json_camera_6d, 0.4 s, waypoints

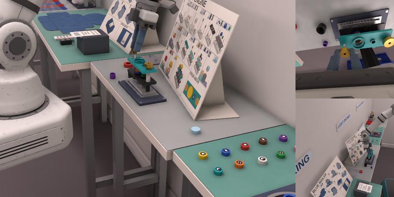R -38 -166 1164, -28 90 32, 33 41 -85, 23. Base. Camera 481, 2 -91 -42
{"arm": {"position": [-0.038, -0.166, 1.164], "rotation": [0.901, 0.133, 0.413, 0.330, 0.409, -0.851], "gripper": 0.023}, "base": [0.000, 0.000, 0.000]}

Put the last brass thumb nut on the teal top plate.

{"arm": {"position": [-0.038, -0.157, 1.168], "rotation": [0.901, 0.134, 0.413, 0.329, 0.409, -0.851], "gripper": 0.018}, "base": [0.000, 0.000, 0.000]}
